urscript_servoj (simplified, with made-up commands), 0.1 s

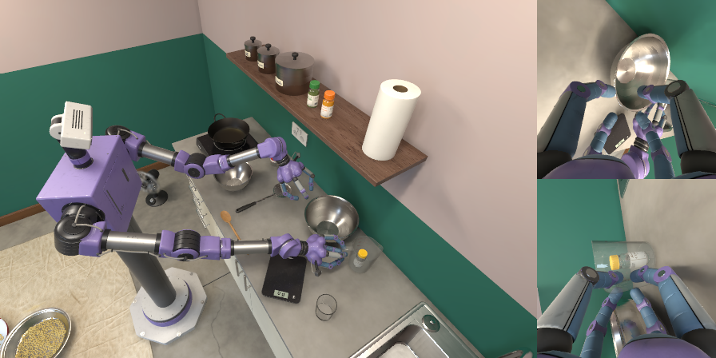R joints 64 -3 19 -3 -16 -125, 1030 -218 99, 94 2 -35, -26 70 -66, 26, tips 0 -21 178, 23 -1 178, -1 24 178, -24 0 178. L joints 66 -11 49 39 -99 -127, 890 47 213, 50 -31 -81, 86 29 42, 60, tips 0 40 179, 40 0 179, 0 -40 179, -40 0 179. Camera 662 -839 1248, 5 69 -72, 100 -7 0
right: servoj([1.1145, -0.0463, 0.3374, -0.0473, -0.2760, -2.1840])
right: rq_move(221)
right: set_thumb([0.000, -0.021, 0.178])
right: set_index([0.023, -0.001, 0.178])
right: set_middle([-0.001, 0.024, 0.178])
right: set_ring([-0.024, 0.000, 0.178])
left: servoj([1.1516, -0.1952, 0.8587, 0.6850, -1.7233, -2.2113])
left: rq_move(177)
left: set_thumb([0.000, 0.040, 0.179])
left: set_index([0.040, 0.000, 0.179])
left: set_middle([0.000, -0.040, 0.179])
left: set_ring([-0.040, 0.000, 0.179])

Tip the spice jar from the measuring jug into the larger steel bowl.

right: servoj([0.9800, -0.0487, 0.5838, 0.0134, -0.3941, -2.1935])
right: rq_move(240)
right: set_thumb([0.000, -0.014, 0.174])
right: set_index([0.011, 0.003, 0.172])
right: set_middle([0.001, 0.011, 0.172])
right: set_ring([-0.011, -0.002, 0.172])
